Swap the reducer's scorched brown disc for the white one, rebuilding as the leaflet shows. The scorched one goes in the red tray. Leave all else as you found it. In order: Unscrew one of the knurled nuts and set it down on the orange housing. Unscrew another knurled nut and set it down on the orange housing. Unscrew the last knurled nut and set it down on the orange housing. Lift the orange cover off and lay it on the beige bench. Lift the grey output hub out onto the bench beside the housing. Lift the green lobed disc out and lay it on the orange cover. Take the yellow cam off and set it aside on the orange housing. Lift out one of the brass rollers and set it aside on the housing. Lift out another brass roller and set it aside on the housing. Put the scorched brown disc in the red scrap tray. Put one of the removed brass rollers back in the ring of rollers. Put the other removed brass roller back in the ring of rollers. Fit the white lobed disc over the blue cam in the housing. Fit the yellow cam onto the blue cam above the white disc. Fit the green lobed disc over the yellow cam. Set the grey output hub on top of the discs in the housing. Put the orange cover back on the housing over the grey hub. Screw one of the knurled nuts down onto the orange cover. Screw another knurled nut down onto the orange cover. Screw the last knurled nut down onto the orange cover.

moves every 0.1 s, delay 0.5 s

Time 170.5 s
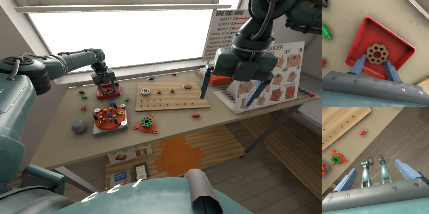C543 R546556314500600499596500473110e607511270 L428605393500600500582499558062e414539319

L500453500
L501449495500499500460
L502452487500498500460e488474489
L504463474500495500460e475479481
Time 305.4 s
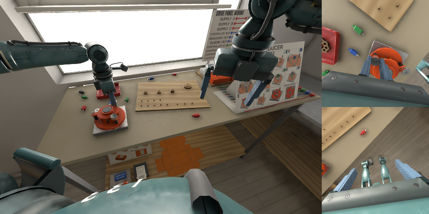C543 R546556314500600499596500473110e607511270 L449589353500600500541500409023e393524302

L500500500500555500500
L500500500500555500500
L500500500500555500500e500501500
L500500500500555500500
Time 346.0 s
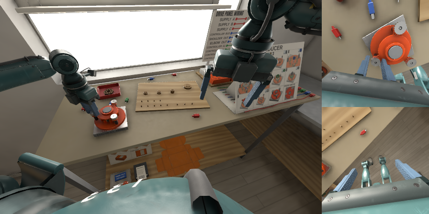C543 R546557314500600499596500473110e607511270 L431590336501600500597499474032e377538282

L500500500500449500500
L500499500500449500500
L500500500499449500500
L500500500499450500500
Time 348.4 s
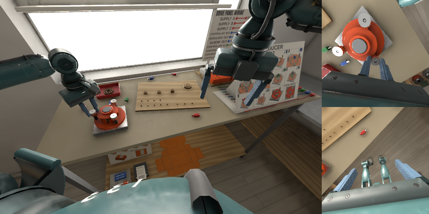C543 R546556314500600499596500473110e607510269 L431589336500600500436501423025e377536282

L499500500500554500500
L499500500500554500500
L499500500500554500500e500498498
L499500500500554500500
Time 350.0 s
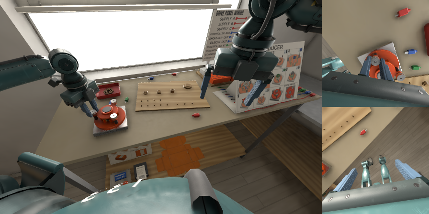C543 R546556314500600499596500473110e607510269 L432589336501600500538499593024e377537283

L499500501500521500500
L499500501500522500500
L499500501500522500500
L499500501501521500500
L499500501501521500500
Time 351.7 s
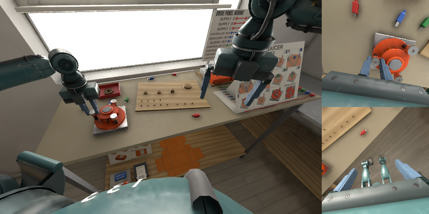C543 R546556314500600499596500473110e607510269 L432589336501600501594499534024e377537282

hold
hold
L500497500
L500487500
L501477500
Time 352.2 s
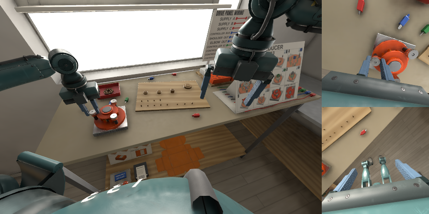C543 R546556314500600499596500473110e607510269 L431589336501600501594499534034e377537282

L503473500
L505474499500500500536
L510476497
L516478495
L525476492
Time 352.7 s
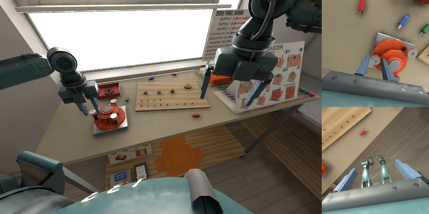C543 R546556314500600499596500473110e607510269 L432586336501600501594499534034e377537282

L530475490e512481516
L526479491
L518484493
L509492496
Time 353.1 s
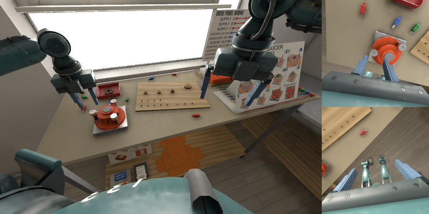C543 R546556314500600499596500473110e607510269 L435575334501600501594499534053e379534285

hold
hold
hold
hold
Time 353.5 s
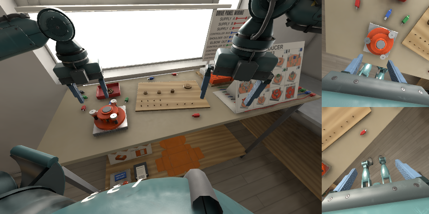C543 R546556314500600499596500473110e607510269 L446565330500600501594499534070e383527291

hold
hold
hold
hold
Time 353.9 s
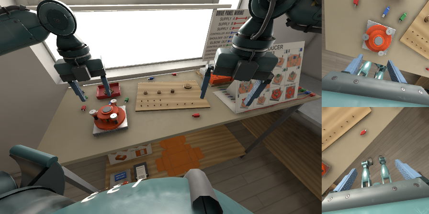C543 R546556314500600499596500473110e607510269 L447563330501600501594499534070e384526291

hold
hold
hold
hold
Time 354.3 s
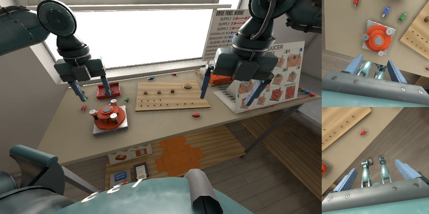C543 R546556314500600499596500473110e607510269 L447563330501600501594499534070e384527291

hold
hold
hold
hold
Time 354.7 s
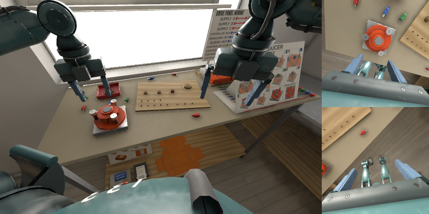C543 R546556314500600499596500473110e607510269 L447563330501600501594499534070e384527291

done
